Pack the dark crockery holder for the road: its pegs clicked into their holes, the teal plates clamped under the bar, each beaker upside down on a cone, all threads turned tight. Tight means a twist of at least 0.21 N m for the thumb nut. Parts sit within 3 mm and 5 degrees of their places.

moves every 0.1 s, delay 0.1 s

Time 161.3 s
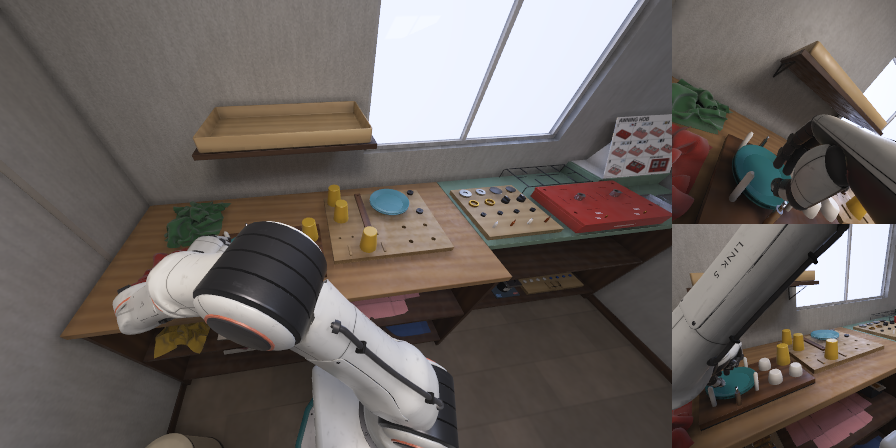C545 R410655362508588546516453587014t521549677i533584678m509584678r486557594l470555585e485553279 E492545

hold
hold
R511497504t500497500i500504500m500504500
R523495509501499500500
R537493516501498500500m500503500
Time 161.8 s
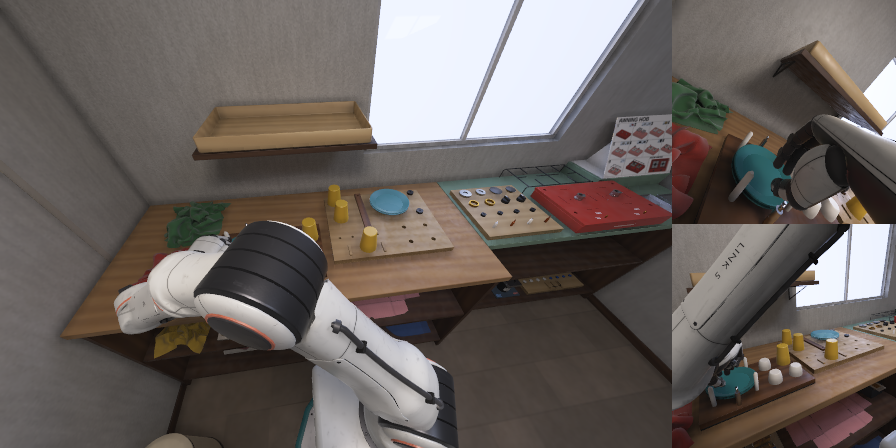C545 R412655363509588546516453587015t521548677i533584678m509585678r486557594l470555585e486552279 E492545

R546494520501498500500
R550495522501498500500
R551497523502498500500
R550497523502498499500
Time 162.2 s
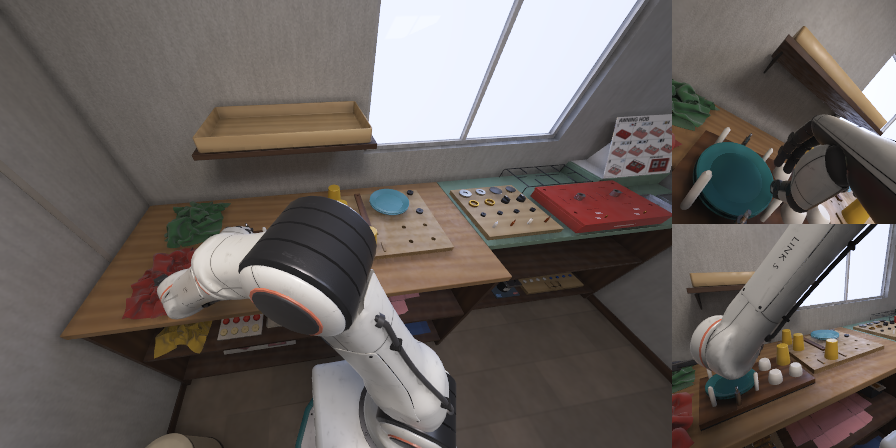C545 R430653371507588548513452587021t521546677i533588678m509588678r486557594l470555585e498545280 E492545

R551498524502498499500
R550498524502498500500
R550499524503498500500
R550499524
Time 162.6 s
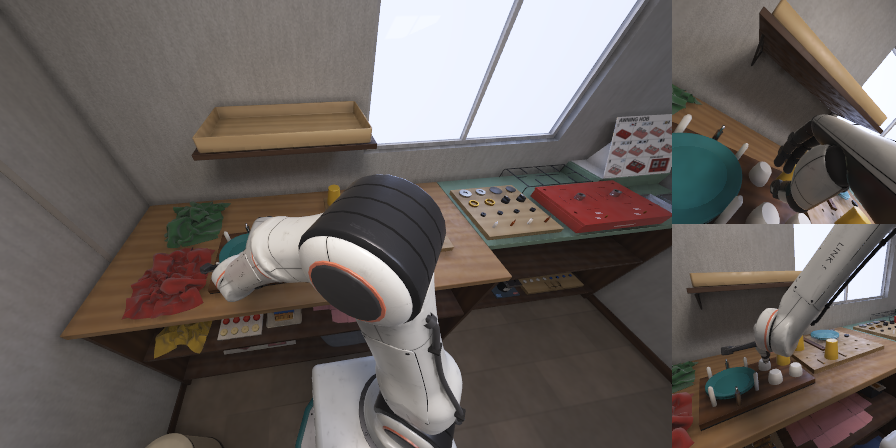C545 R451652381505587550509450586021t521546677i533588678m509588678r486557594l470555585e511540280 E492545

R551500525502499499500
R550500525503498500500
R550500525503498500500
R550500525503499500500
